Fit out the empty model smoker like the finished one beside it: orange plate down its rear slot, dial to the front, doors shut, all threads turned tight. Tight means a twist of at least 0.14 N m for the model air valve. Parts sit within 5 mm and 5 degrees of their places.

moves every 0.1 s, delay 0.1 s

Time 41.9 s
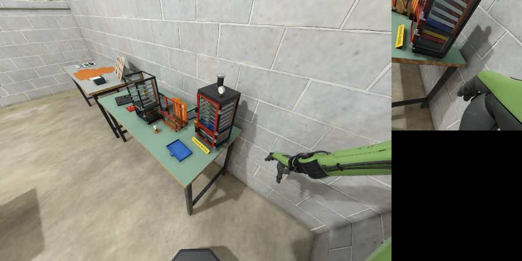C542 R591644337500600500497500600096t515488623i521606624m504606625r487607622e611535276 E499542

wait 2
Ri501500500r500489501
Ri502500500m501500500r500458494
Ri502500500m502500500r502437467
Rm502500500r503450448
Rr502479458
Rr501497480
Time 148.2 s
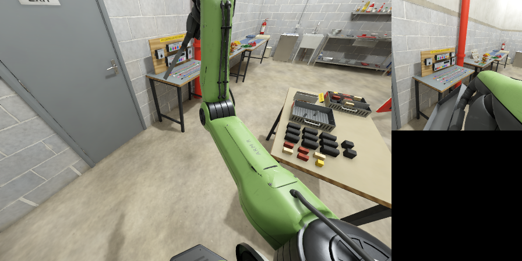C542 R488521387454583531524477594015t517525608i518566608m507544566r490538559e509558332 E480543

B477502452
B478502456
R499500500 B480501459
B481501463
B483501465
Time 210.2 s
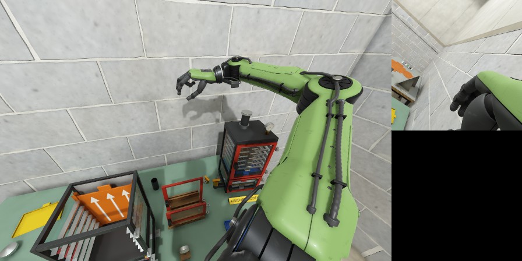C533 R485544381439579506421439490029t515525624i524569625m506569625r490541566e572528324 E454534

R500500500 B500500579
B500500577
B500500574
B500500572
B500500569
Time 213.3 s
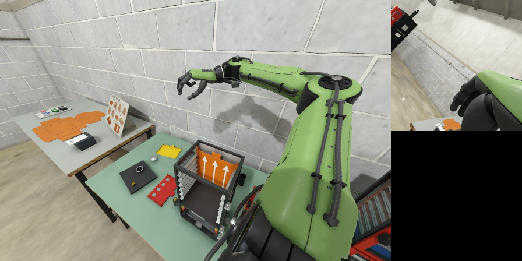C533 R486544381439579506421439490029t515525624i524569625m506569625r490541566e572528324 E454534

R499531500e500527502
R499528500e500525501
R500525499e500524500
R500523499e500523500
R500523499e500523500
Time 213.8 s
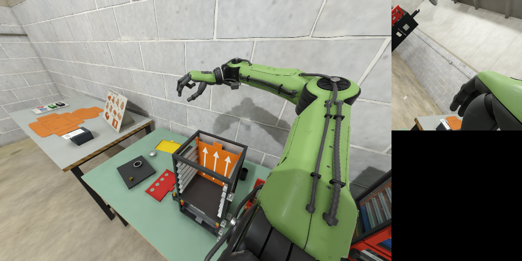C533 R485545381439579505421439490029t515525624i524569625m506569625r490541566e572529324 E454534

R500523499e500523500
R500523499e500523500
R500523499e500524500
R500524499e500524500
R500526500e500525501
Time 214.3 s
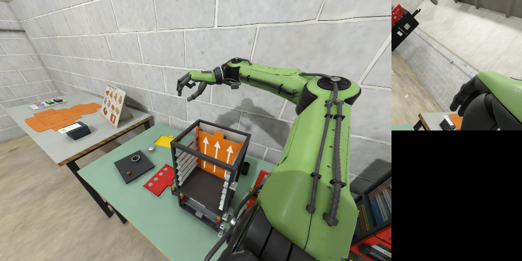C533 R485545381439579506421439490029t515525624i524569625m506569625r490541566e572529324 E454534

R501526500e500524501
R501524500e500524500
R500522499e500523500
R500523499e500523500
R500524499e500524500
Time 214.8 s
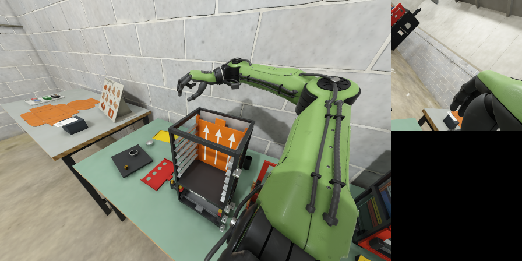C533 R486545381438579506421439490029t515525624i524569625m506569625r490541566e572529324 E454534

R500525499e500524500
R500525499e500524500
R500524499e500524500
R500523499e500523500
R500521499e500522499
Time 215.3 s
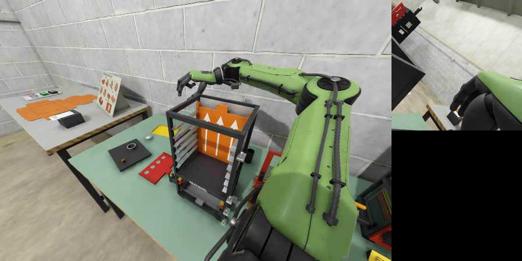C533 R485545381439579505421439490029t515525624i524569625m506569625r490541566e572529324 E454534

R500517499e500520499
R500512500e500514499
R500507500e500508500
hold
hold
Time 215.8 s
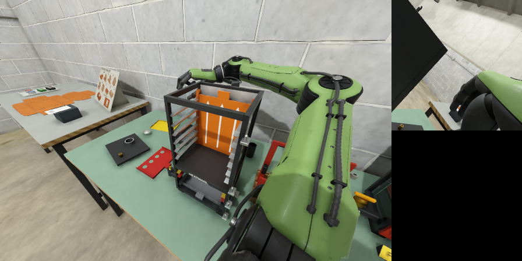C533 R486543381438579506421439490029t515525624i524569625m506569625r490541566e572528324 E454534

hold
R499509506498502499500
R498519512496505497500
R498531520494509495500
R498538524494511494500
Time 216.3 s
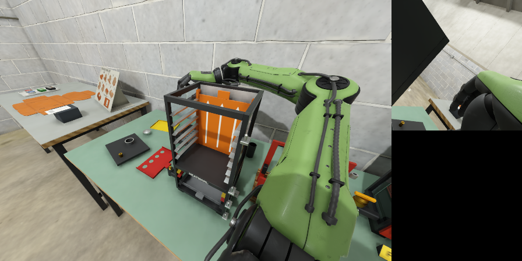C533 R485547384440580506420440494029t515525624i524569625m506569625r490541566e572528325 E454534

R500543525494512493500
R502544524494512493500
R504545523494513492500
R506546522494513492500
R508546520495512492500
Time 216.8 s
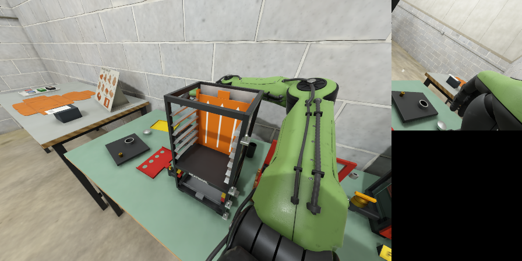C533 R486569395451587507415451517029t515525624i524569625m506569625r490541566e567531329 E454534

R511547519495512492500
R513546517496512491500
R514546516496512491500
R515544513497511491500
R516542511497510492500
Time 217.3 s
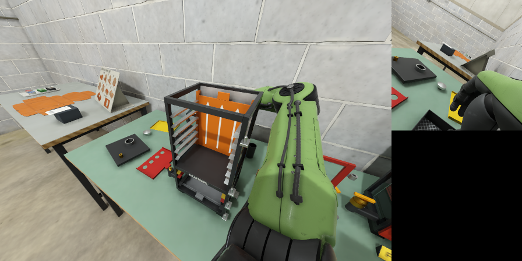C533 R493594405466594508415466539029t515525624i524569625m506569625r490541566e563535333 E454534

R514531509498508493500
R510522505499505495500
R505511502500503497500
R502505501
hold
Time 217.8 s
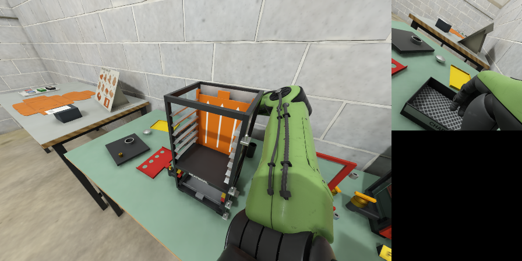C533 R499608409477597508417476550029t515525624i524569625m506569625r490541566e560537335 E454534

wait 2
R500502500
R501505501501501499500
R500509500503501498500
R499511500504500497500
R499511499505500497500
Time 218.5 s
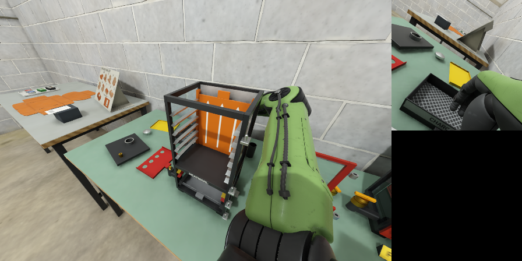C533 R500610409478597511417476551029t515525624i524569625m506569625r490541566e560538335 E454534

R499511499505500497500
R499511499505500497500
R499510499505500497500
R499510499506500497500
R500510499505500497500
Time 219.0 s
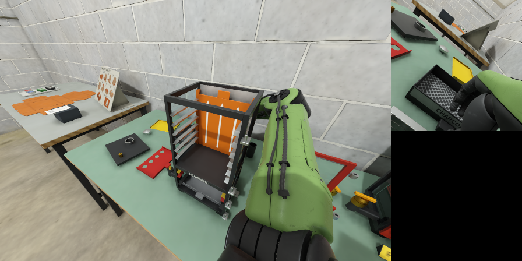C533 R499616409484597519416476549029t515525624i524569625m506569625r490541566e561539335 E454534

R500509498505500497500
R500509498504500497500
R500506499503500498500
hold
Rt501498501
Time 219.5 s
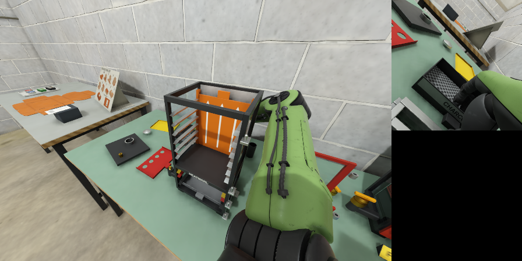C533 R500619409489596527415477547028t515526624i524569625m506569625r490541566e561540336 E454534

hold
Rt501503500i500496500m500496500
Rt500505500i500495500m500495500
Ri500495500m500495500
Rt500504500i500495500m500495500
R500501499t501504500i500499500m501500500
